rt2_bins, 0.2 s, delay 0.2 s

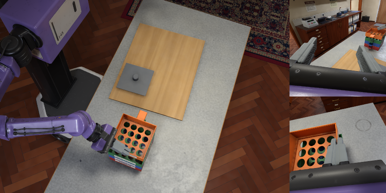R 583 -367 969, 83 5 -55, 7 -100 0, 2. L 460 287 1146, 73 -67 -7, -66 -69 -28, 94. Base. Camera 762 -656 2101, -17 41 -89, 90 43 3

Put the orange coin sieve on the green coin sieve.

0 128 123 124 130 129 128 255 128 128 128 128 128 128 0 128 128 128
